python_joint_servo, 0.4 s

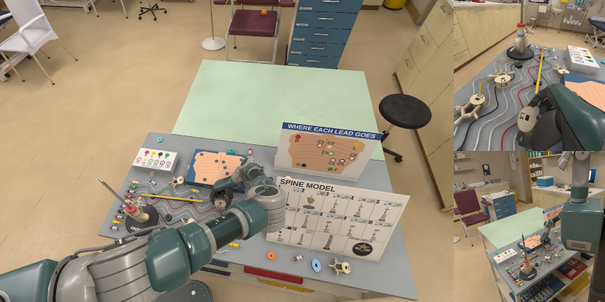R joints 25 66 -62 60 135 -70 -83, 340 -388 39, -41 28 -87, 55 83 1, 27, tips 15 17 124, 16 76 125, 6 44 66, -10 40 58, -21 40 53. Torso joints 845. Base. Camera -44 -329 969, 56 -15 -82, -33 -94 -5
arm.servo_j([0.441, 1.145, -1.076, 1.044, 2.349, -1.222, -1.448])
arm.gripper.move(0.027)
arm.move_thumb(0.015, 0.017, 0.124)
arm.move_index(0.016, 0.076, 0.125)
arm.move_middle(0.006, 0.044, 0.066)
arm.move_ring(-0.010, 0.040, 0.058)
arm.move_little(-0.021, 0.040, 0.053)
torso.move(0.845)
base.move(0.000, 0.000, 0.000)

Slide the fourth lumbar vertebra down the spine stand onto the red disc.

arm.servo_j([0.440, 1.163, -1.072, 1.072, 2.351, -1.219, -1.435])
arm.gripper.move(0.013)
arm.move_thumb(0.017, 0.040, 0.119)
arm.move_index(0.018, 0.053, 0.120)
arm.move_middle(0.006, 0.045, 0.063)
arm.move_ring(-0.011, 0.042, 0.056)
arm.move_little(-0.021, 0.041, 0.051)
